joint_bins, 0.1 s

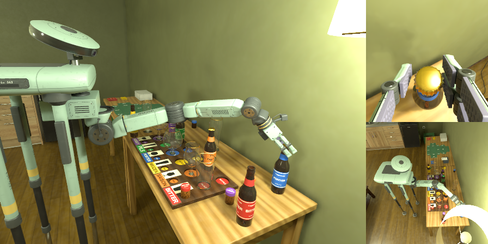R joints 0 102 85 50 107 63 -34, 986 -351 213, 66 -26 -71, -36 -93 0, 41. Torso joints 594. Base. Camera 310 -991 602, 29 90 -33, 95 -30 2

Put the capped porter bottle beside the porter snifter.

128 128 128 128 128 128 128 37 128 128 128 128
